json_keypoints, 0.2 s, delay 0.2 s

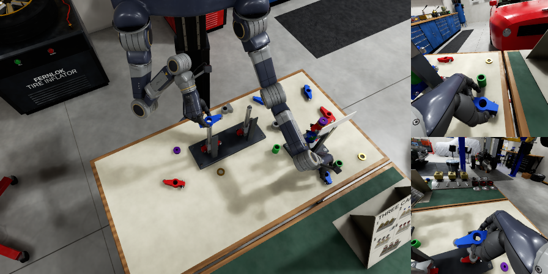R 343 16 264, 13 48 -87, 97 -26 0, 18, tips 15 23 124, 15 68 125, 7 45 63, -10 43 55, -22 42 51. L 541 509 41, 33 33 -89, 71 -70 0, 32, tips 15 -14 124, 15 -79 126, 6 -44 74, -10 -41 66, -21 -39 60. Base. Camera 887 -50 1094, -49 5 -87, 13 99 -2
{"right": {"points": [327.4, -41.5, 367.6, 324.6, 21.1, 263.5, 361.3, 11.1, 263.5], "thumb": [15.1, 23.5, 124.1], "index": [14.6, 68.2, 125.1], "middle": [6.8, 44.9, 62.7], "ring": [-9.9, 43.3, 55.4], "little": [-21.9, 41.8, 50.7]}, "left": {"points": [501.2, 469.1, 147.4, 559.1, 490.3, 41.3, 522.1, 526.8, 41.1], "thumb": [14.5, -14.5, 124.4], "index": [15.2, -79.1, 125.9], "middle": [5.9, -43.8, 73.9], "ring": [-10.0, -40.6, 65.8], "little": [-21.2, -39.3, 59.9]}, "base": [0.0, 0.0, 0.000]}

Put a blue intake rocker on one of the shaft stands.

{"right": {"points": [326.7, -42.4, 361.8, 331.9, 19.0, 258.2, 353.8, 12.8, 258.1], "thumb": [17.0, 40.0, 120.3], "index": [17.2, 51.5, 120.3], "ring": [-10.0, 43.6, 55.3], "little": [-21.2, 40.9, 51.5]}, "left": {"points": [501.7, 469.2, 147.2, 559.5, 490.4, 41.0, 522.6, 526.8, 40.8], "thumb": [14.6, -14.6, 124.4], "index": [14.4, -79.2, 125.8], "middle": [5.9, -44.0, 73.6], "ring": [-10.0, -40.7, 65.4], "little": [-21.6, -39.3, 59.2]}, "base": [0.1, 0.0, 0.000]}
